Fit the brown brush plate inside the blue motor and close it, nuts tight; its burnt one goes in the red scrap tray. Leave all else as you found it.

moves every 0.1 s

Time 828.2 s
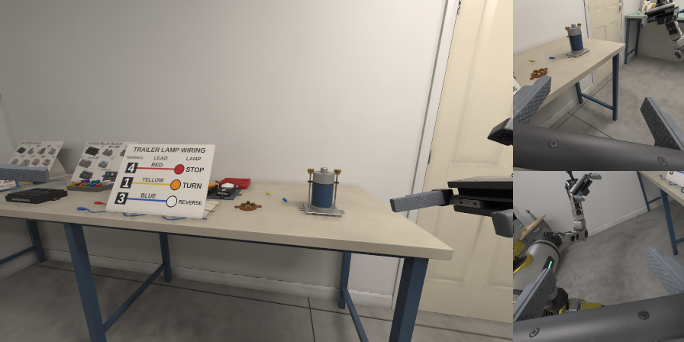C511 R553528299402518498503526597110e617577260 L424524302588518545539529412110e380581250 E501511

hold
R500499500 L500499500
R500495500e500495500 L500495500e500495500
R500489500e500489500 L500489500e500489500
R500484500e500484499 L500484500e500484500
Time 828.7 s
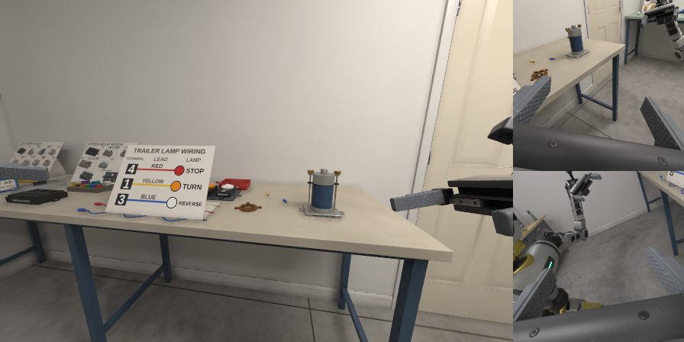C511 R553527299402518498503526597110e617576260 L425523302588518545539529412110e379579250 E501511

R500481500e500480500 L500481500e500481500
R500477500e500477501 L500476500e499476500
R500474500e500475502 L500473500e498474500
R500474500e500476502 L500475500e499475500
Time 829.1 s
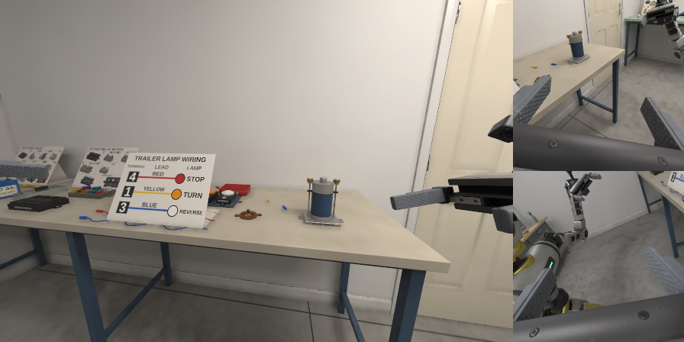C511 R552520297402518498503526597110e617570259 L424516301588518544538529412110e378573249 E501511

R500478500e500478500 L500478500e500478500
R500478500e500478500 L500478500e500478500
R500477500e500478500 L500478500e500478500
R500477500e500478500 L500478500e500478500
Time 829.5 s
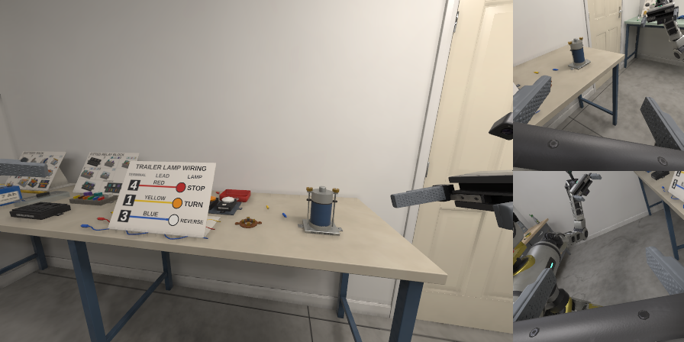C511 R553519298402518496500526597110e619569262 L425515298587518547541529413110e380572245 E501511

R500480500e500479499 L500480500e501480500
R500480500e500479499 L500479500e501480500
R500479500e500479499 L500478500e500479500
R500478500e500478500 L500478500e500478500
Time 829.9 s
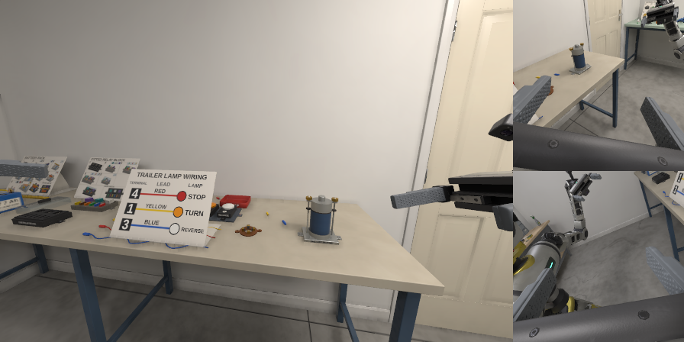C511 R552520298402518499504526597110e616570259 L424516302588518544538529412110e378573250 E501511

R500478500e500478500 L500479500e500479500
R500479500e500479500 L500479500e500479500
R500479500e500479500 L500478500e500478500
R500478500e500478500 L500478500e500478500
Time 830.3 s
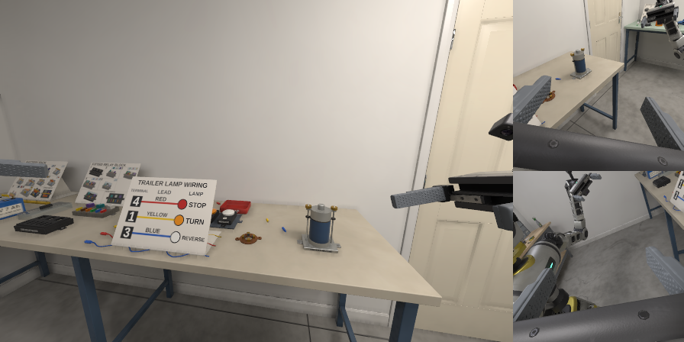C511 R548519298402518497502526597110e613569261 L420515301587518545539529413110e374571248 E501511

R500479500e500479500 L500479500e500479500
R500479500e500480500 L500480500e500480500
R500479500e500480500 L500479500e500479500
R500480500e500480499 L500480500e501480500
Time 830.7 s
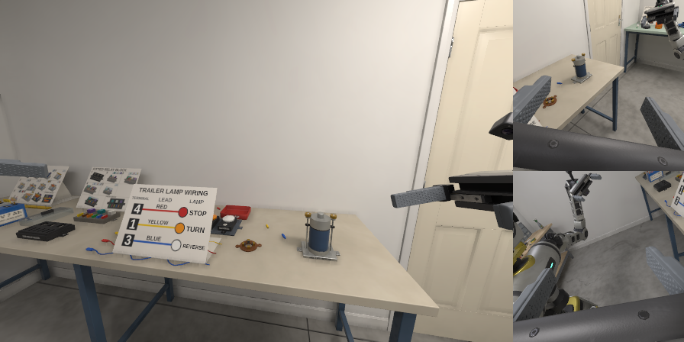C511 R552519298402518499503526597110e617569260 L424515302588518544538529412110e378572250 E501511

R500484500e500482497 L500484500e503484500
R500489500e500487497 L500489500e503489500
R500494500 L500494500
hold
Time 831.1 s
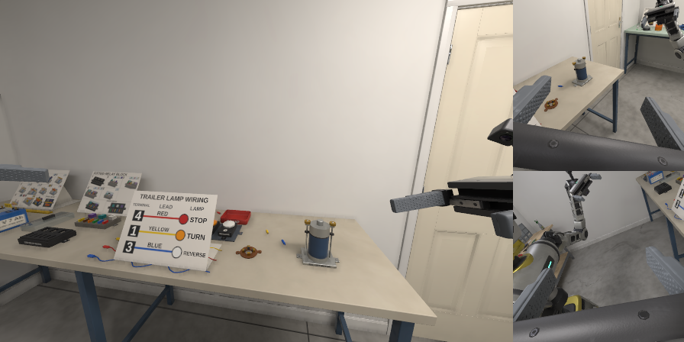C511 R555523299402518498503526597110e620572261 L427519303588518545539529412110e382576251 E501511

hold
B500500503
B502500512
B504500525
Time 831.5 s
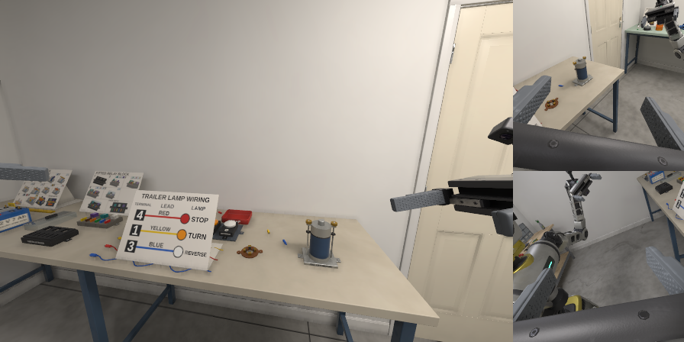C511 R555522300402518497502526597110e619572262 L427519302587518545539529413110e382575250 E501511

R499500501 B506500538
L499500500 B507500550
B508501560
B509501567
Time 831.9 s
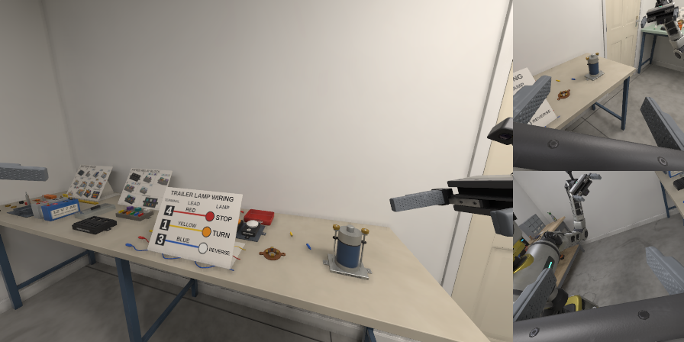C511 R552521295402518495500526597110e618571258 L424517294586518547541529414110e381574241 E501511

R499499501 L499500500 B511501573
B511500576
B511501577
R500500499 B511501574
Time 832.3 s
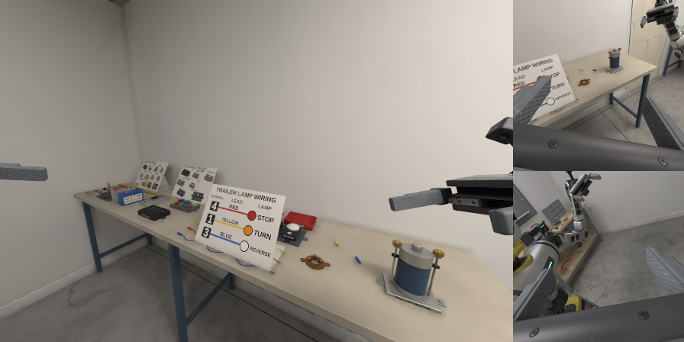C511 R550521301402518494499526597110e616570264 L422517299586518548542529414110e379574246 E501511

B510501570
L500500500 B509500564
B508500555
B506500544
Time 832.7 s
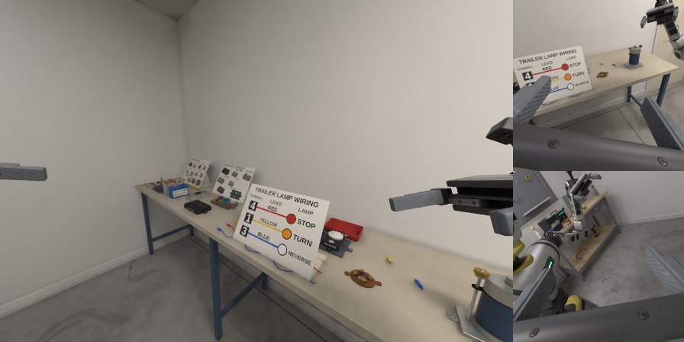C511 R551527297402518496501526597110e617576259 L423523297587518546541529413110e379580244 E501511

L501500501 B504500532
B503500520
R501500499 B502500507
L501500501 B507500500
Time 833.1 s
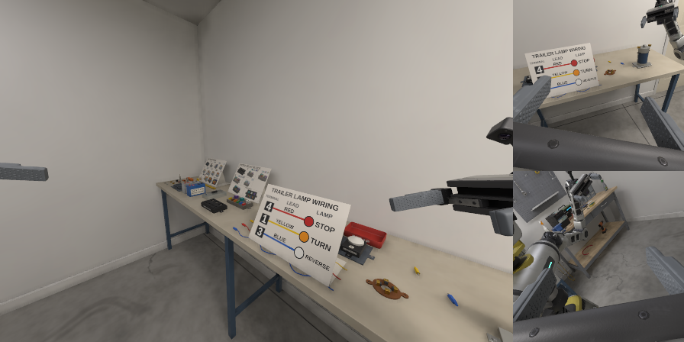C510 R552523298402518499504526597110e616572259 L424519303588518544538529412110e379576251 E501511

B517500498
B529500498
B539500498
B548500498
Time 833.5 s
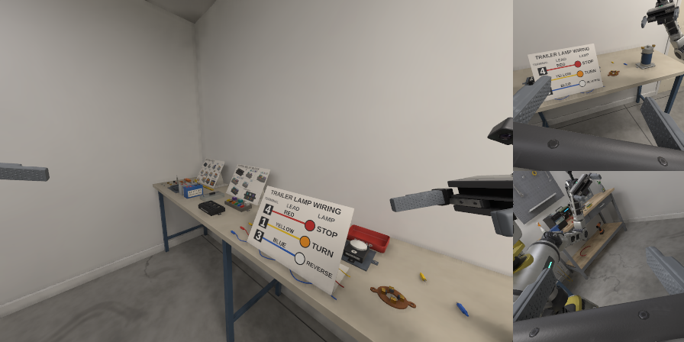C511 R550521299402518498503525597110e615571260 L422518302588518544538529412110e377574250 E501511

B556500498
B562500497
B565500497
B567500497
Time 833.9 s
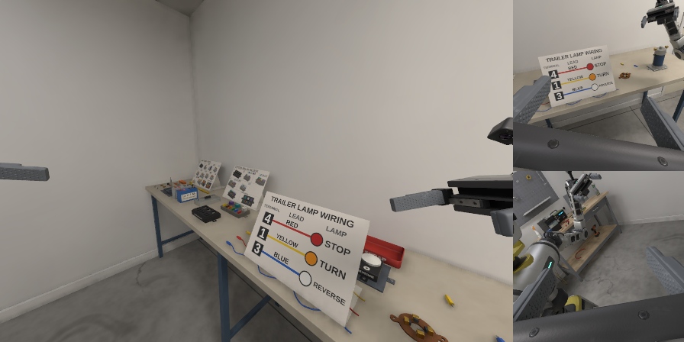C511 R553522303402518498503526597110e617571264 L424518306588518545539529412110e379575254 E501511

B567500497
B565500496
B562500497
B557500497
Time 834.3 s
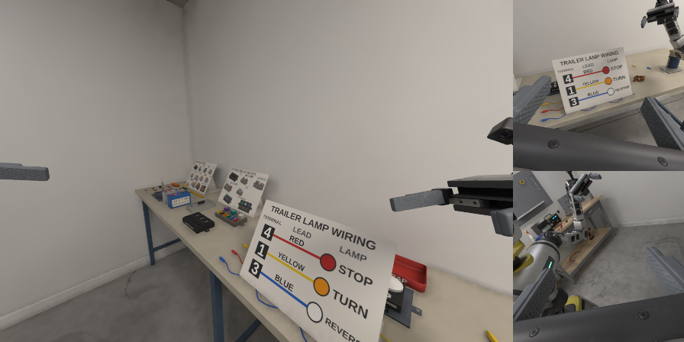C511 R552523302402518498503526597110e617572263 L424519305588518545539529412110e379576252 E501511

B550500498
B541500498
L500499498 B531499498
B521499499
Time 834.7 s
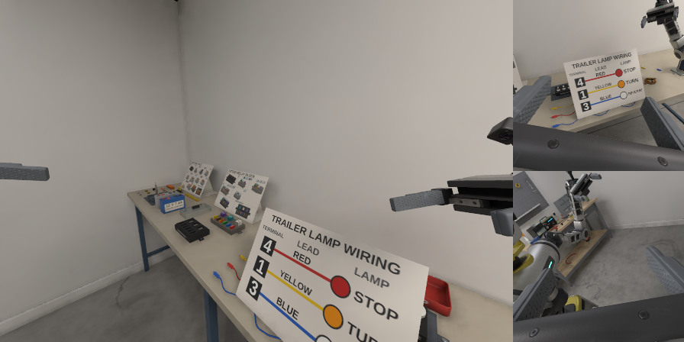C511 R550521302402518497502526597110e614570263 L421517305587518545539528412110e377573252 E501511

R501499498 B510500499
B503501497
B501500489
B502500479
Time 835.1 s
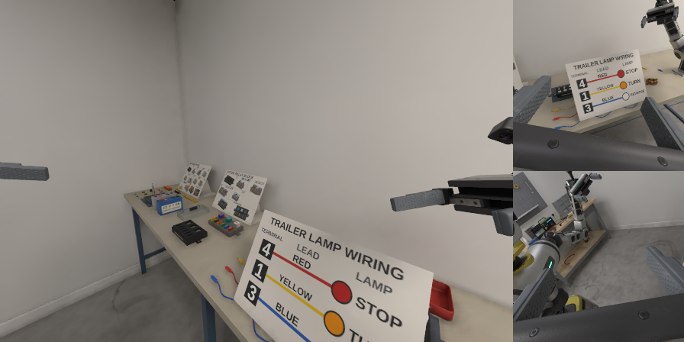C511 R554522299402518499504525597110e618572260 L426519305588518543538529412110e380575253 E501511

B505500469
L501500501 B507500459
R500500500 B508499451
L501500501 B508499443
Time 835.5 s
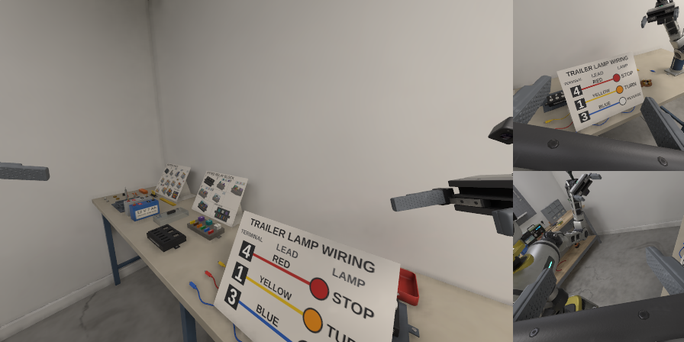C511 R554526300402518500504526597110e618575261 L426522306588518543537529412110e380579254 E501511

B509500436
B510500430
R500500500 B511499425
L501500501 B511499422
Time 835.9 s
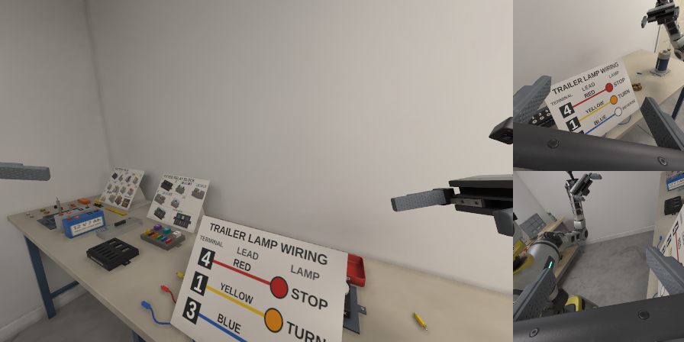C511 R556523300402518501506526597110e619573259 L427519307589518542536529411110e381576256 E501511

B511499420
B511499419
B511499419
B511499421
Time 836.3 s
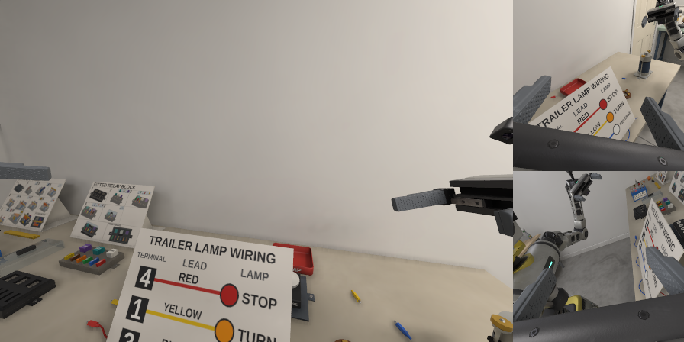C511 R556522298402518501506526596110e619571257 L428518306589518541536529411110e381574255 E501511

B511499424
B510500428
B509500433
B509500440
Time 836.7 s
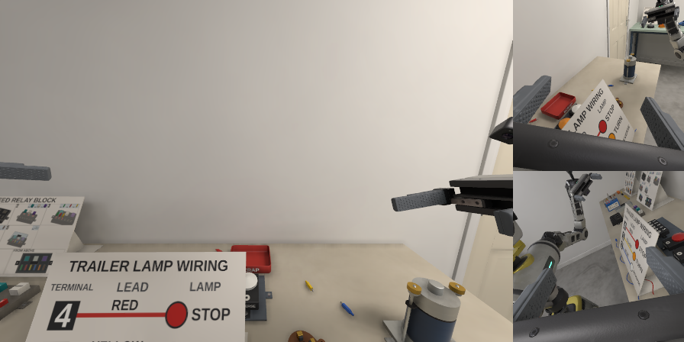C512 R556523297402518500505526597110e619572256 L427519304589518542536529411110e381576252 E501511

L500500499 B508499447
B506499456
L499500499 B505500465
R499500499 B504500475
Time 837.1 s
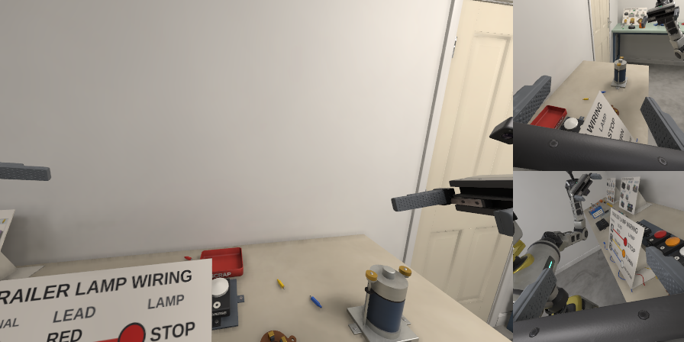C511 R555521299402518499503526597110e618571260 L426518304588518544538529412110e380574252 E501511

B502500484
R499500501 L499500499
hold
hold
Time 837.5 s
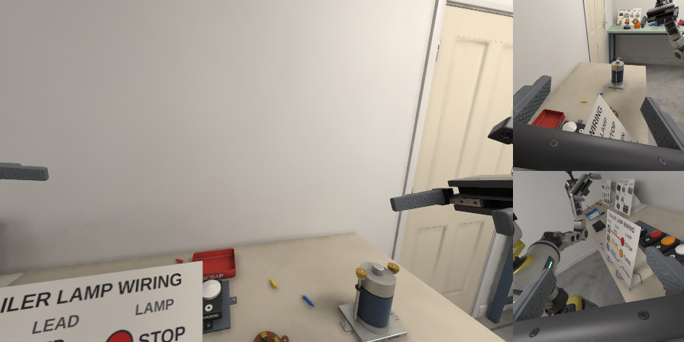C512 R554523299402518497502526597110e619572261 L426519301587518545539529413110e381575249 E501511

hold
hold
hold
hold
E489509
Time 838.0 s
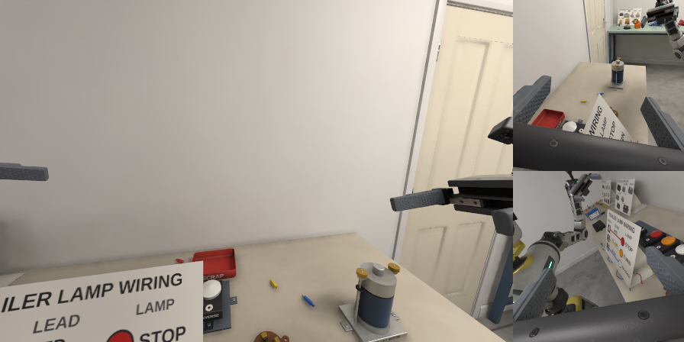C512 R554523299402518497502526597110e619572261 L426519301587518545539529413110e381576249 E501511

E464530
E432557
E407578
E401583
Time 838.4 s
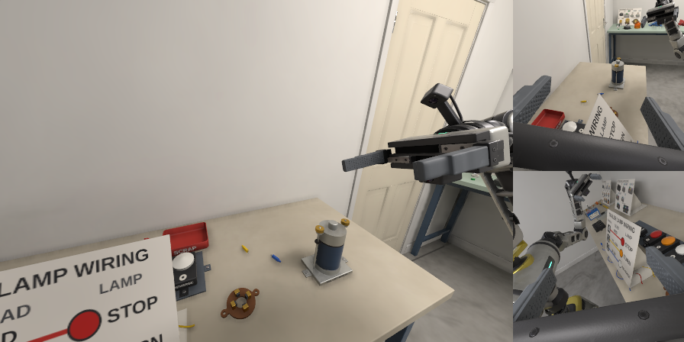C519 R538517309403518481486526596110e609567282 L411514290578518559553529420110e376570230 E488522

E417569
E449543
hold
hold
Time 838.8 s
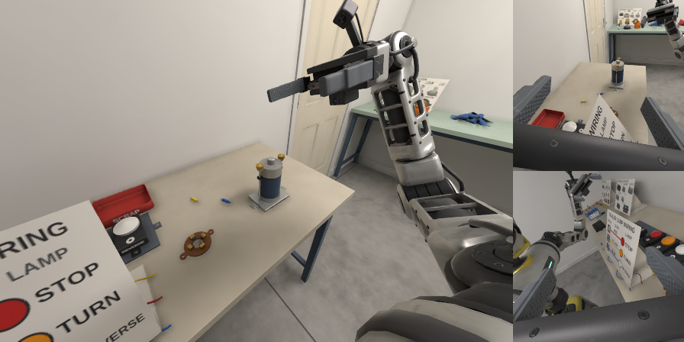C535 R513512316415518451456526586110e588562313 L399509257555518581576529442110e384565189 E471535

hold
hold
hold
hold
R494505505493502493460
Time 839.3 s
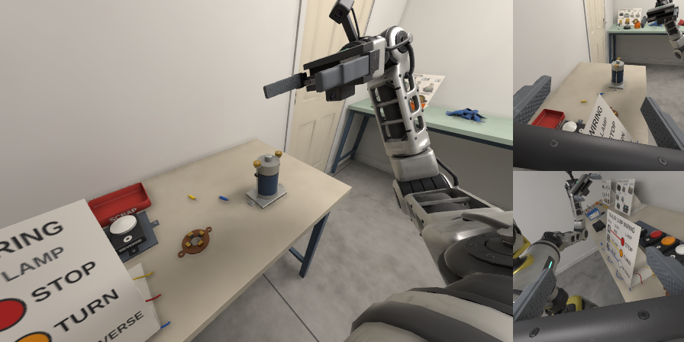C535 R511512316416518449455527585110e586562315 L398508255554518582577529443110e385565188 E471536

R487510511484504486460
R480515518476507479460
R475519522470510473467
R474523522469512470500
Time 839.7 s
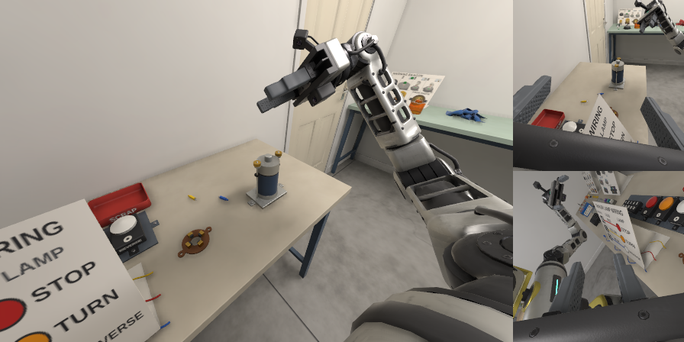C535 R502519324418528450481568570037e586556317 L398508255554518582577529443110e385565188 E471536

R475525521470514469500
R478526521471515470500
R480526521473517470500
R483527520475518470500
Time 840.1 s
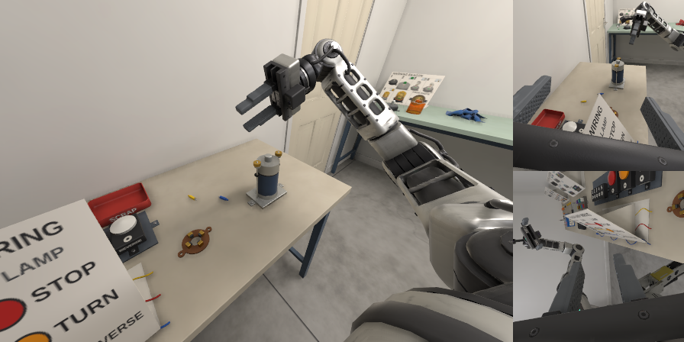C535 R493530333423544453530589535037e581550322 L398508255554518582577529443110e385565188 E471536

R485528519476519471500
R488528519478521472500
R492527520480522472500
R495526520482523472500
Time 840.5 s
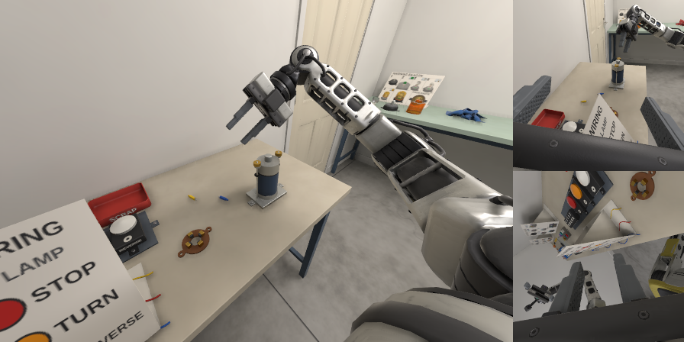C535 R488542341432561459569572492037e575546325 L398508255554518582577529443110e385565188 E471536

R498526521483524473500
R501525521485526474500
R504524522487527475500
R508522522488527476500
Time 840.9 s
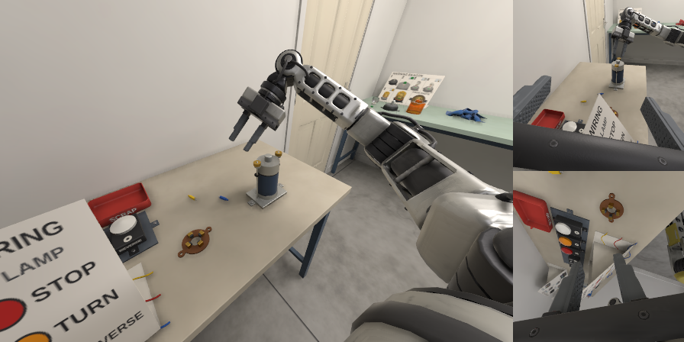C535 R489553351445577468579536451037e571542327 L398508255554518582577529443110e385565188 E471536

R510521522489528477500
R514519523491530477500
R516517524493530478500
R519514524495531479500
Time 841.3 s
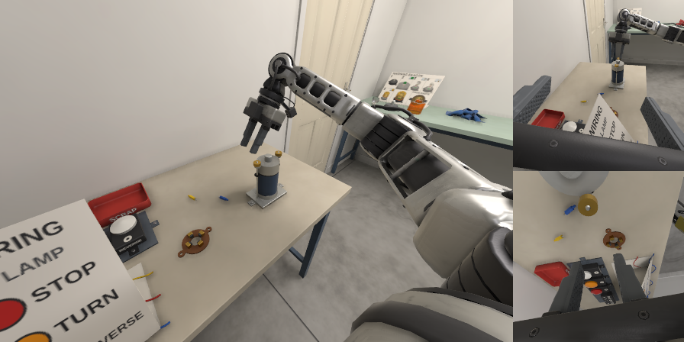C535 R495561361461589478556505417037e568538329 L398508255554518582577529443110e385565188 E471536

R522512524496531480500
R525509525498532481500
R527507525499532482500
R529504524501533483500
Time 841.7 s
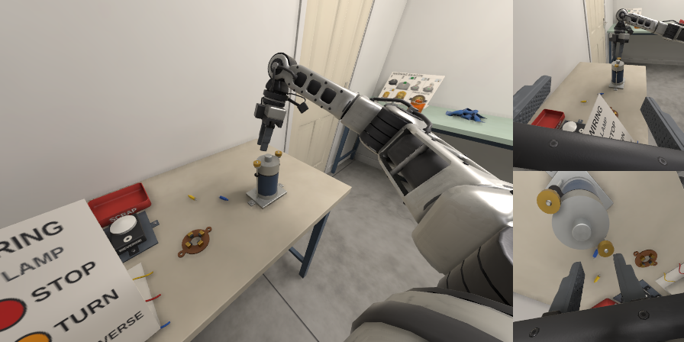C535 R506565371479597490511492401037e567534329 L398508255554518582577529443110e385565188 E471536

R531502524502533484500
R533502523503533485500
R531503521503530486500
R521510514502520491500
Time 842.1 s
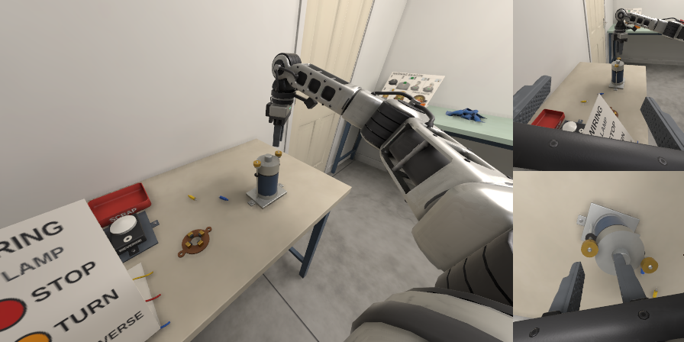C535 R519566381498600499465498406037e566531329 L398508255554518582577529443110e385565188 E471536

R509516506502509496500
R503513502501503498500
R501505500
hold
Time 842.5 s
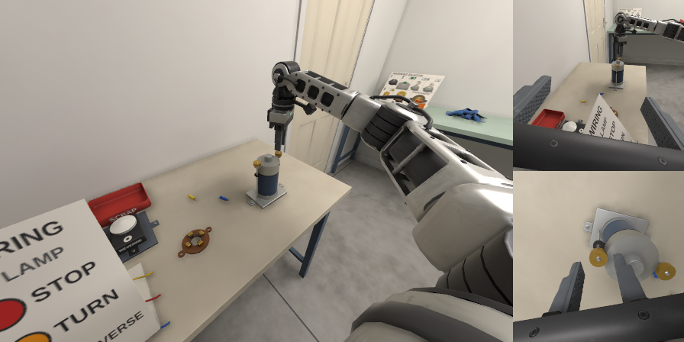C535 R521570382500600500460500408037e567533329 L398508255554518582577529443110e385565188 E471536

hold
R499509501
R498517502
R498520501
